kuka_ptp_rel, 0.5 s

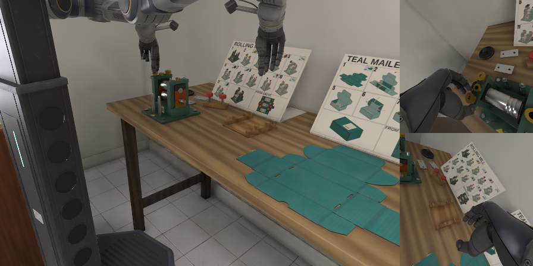R joints 106 99 -90 115 108 -50 -16, 375 -374 246, 0 0 -100, 94 35 0, 44, tips 15 17 124, 22 76 126, 4 76 126, -13 76 121, -27 78 109. L joints 22 85 -96 116 55 -112 129, 408 104 184, 0 0 -100, -76 -65 0, 30, tips 15 -24 125, 24 -70 125, 6 -69 125, -10 -40 66, -21 -39 60. Torso joints 589. Base. Camera -405 -717 411, 74 54 -41, 59 -81 0

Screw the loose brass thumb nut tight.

R: PTP_REL {A1 -0.02, A2 -0.11, A3 -0.15, A4 -0.06, A5 -0.09, A6 0.07, A7 -0.08}
L: PTP_REL {A1 -2.37, A2 1.12, A3 -1.67, A4 -2.81, A5 3.70, A6 -0.56, A7 7.69}
L: GRIP(30.1)
